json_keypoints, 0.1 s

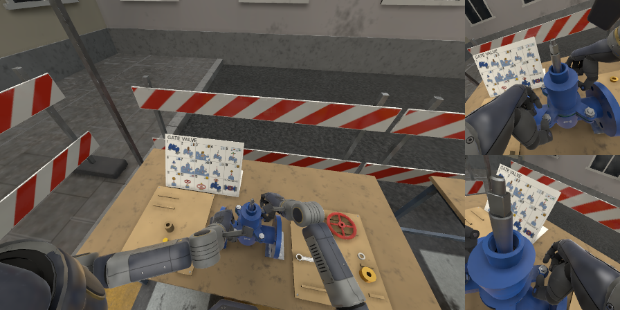R 477 -47 898, -9 33 -94, 97 25 0, 14, tips 17 26 106, 17 67 108, 7 43 70, -10 41 60, -22 40 54. L 378 52 925, 9 -33 -94, -96 -26 -1, 13, tips 18 -27 107, 17 -67 107, 6 -43 74, -10 -40 66, -22 -39 59. Base. Camera 113 14 1565, 70 12 -70, 17 -99 0
{"right": {"points": [487.4, -86.3, 1011.0, 460.4, -51.3, 898.1, 493.5, -42.6, 898.1], "thumb": [17.2, 25.9, 106.5], "index": [17.2, 67.4, 107.9], "middle": [6.5, 43.0, 70.4], "ring": [-10.0, 41.1, 60.4], "little": [-21.9, 40.1, 54.3]}, "left": {"points": [366.9, 90.8, 1037.4, 362.2, 47.3, 924.4, 394.3, 56.0, 924.6], "thumb": [17.6, -26.8, 106.7], "index": [17.3, -66.9, 107.5], "middle": [6.3, -43.2, 74.1], "ring": [-9.9, -40.1, 65.9], "little": [-21.6, -39.2, 59.4]}, "base": [0.0, 0.0, 0.000]}

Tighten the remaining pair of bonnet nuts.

{"right": {"points": [487.6, -86.3, 1011.0, 460.7, -51.4, 898.1, 493.4, -42.8, 898.0], "thumb": [17.4, 26.0, 106.2], "index": [17.7, 67.5, 108.1], "middle": [6.5, 43.3, 73.8], "ring": [-10.0, 40.1, 65.4], "little": [-20.8, 38.8, 59.3]}, "left": {"points": [367.2, 90.9, 1037.2, 362.4, 47.4, 924.3, 394.6, 56.1, 924.5], "thumb": [17.6, -26.6, 106.7], "index": [17.1, -66.7, 107.3], "middle": [6.2, -43.3, 74.3], "ring": [-9.9, -40.2, 65.5], "little": [-21.5, -38.7, 59.0]}, "base": [0.1, 0.0, 0.000]}
